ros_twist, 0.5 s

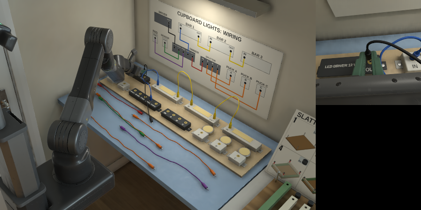R 773 331 80, 82 -2 -58, -3 -100 0, 11. Camera -469 -955 1233, 57 54 -61, 69 -72 1

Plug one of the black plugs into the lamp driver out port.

twist: {linear: {x: 0.000, y: 0.000, z: 0.000}, angular: {x: 0.00, y: 0.00, z: 0.00}}
gripper: {position: 0.000}
